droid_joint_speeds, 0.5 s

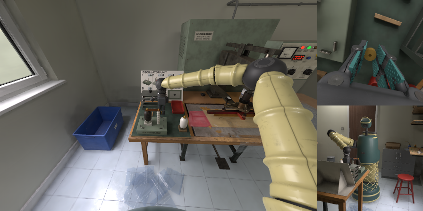R joints 115 18 58 88 -64 -70 -33, 801 15 59, -1 -1 -100, 100 1 -1, 24. Torso joints 455. Head 3 34. Camera 139 4 572, 82 4 -57, 5 -100 0

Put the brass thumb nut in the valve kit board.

[-0.04, -0.01, -0.03, 0.00, -0.03, 0.05, 0.01, 0.85, 0.001, 0.00, 0.00]
